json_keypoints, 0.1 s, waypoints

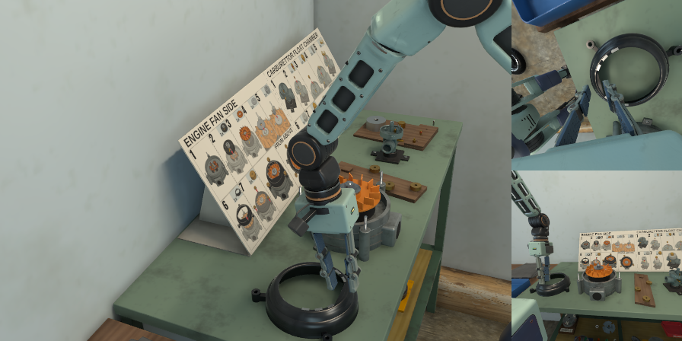R 399 129 86, -19 0 -98, 98 0 -19, 31. Base. Camera 139 925 807, 41 -76 -50, -90 -44 -6
{"arm": {"points": [422.2, 129.0, 203.8, 373.8, 129.2, 91.1, 424.0, 129.4, 81.2]}, "base": [0.0, 0.0, 0.000]}

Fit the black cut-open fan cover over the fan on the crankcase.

{"arm": {"points": [421.2, 128.3, 181.8, 372.9, 128.9, 69.0, 423.2, 128.7, 59.1]}, "base": [0.2, 0.1, 0.000]}
